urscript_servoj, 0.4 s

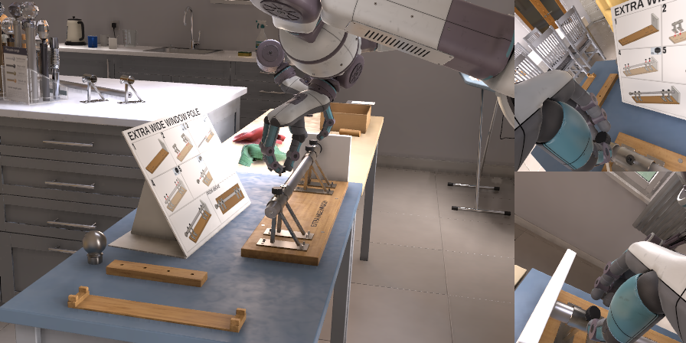R joints 126 42 -110 72 118 -115 -155, 719 -365 166, -7 0 -100, -99 -8 7, 29, tips 21 33 153, 34 82 155, 9 83 155. L joints 138 27 -116 121 77 -103 151, 622 94 186, 5 6 -100, -49 -87 -7, 15, tips 22 -39 153, 34 -75 155, 9 -75 154. Torso joints 435. Base. Camera 93 1378 533, 40 -88 -26, -91 -42 3
servoj([2.1936, 0.7326, -1.9285, 1.2601, 2.0518, -2.0124, -2.6978]) # right
rq_move(192) # right
set_thumb([0.021, 0.033, 0.153]) # right
set_index([0.034, 0.082, 0.155]) # right
set_middle([0.009, 0.083, 0.155]) # right
servoj([2.4150, 0.4655, -2.0266, 2.1192, 1.3512, -1.7928, 2.6408]) # left
rq_move(222) # left
set_thumb([0.022, -0.039, 0.153]) # left
set_index([0.034, -0.075, 0.155]) # left
set_middle([0.009, -0.075, 0.154]) # left
set_torso([0.435])
set_base([0.000, 0.000, 0.0000])

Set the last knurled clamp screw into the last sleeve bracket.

servoj([2.1963, 0.7345, -1.9275, 1.2631, 2.0527, -2.0128, -2.6960]) # right
rq_move(193) # right
set_index([0.034, 0.082, 0.154]) # right
set_middle([0.009, 0.084, 0.155]) # right
servoj([2.4099, 0.3382, -2.0632, 1.9969, 1.5074, -1.7913, 2.8075]) # left
rq_move(254) # left
set_thumb([0.022, -0.046, 0.151]) # left
set_index([0.033, -0.072, 0.154]) # left
set_middle([0.009, -0.072, 0.154]) # left
set_torso([0.434])
set_base([0.000, 0.000, 0.0003])
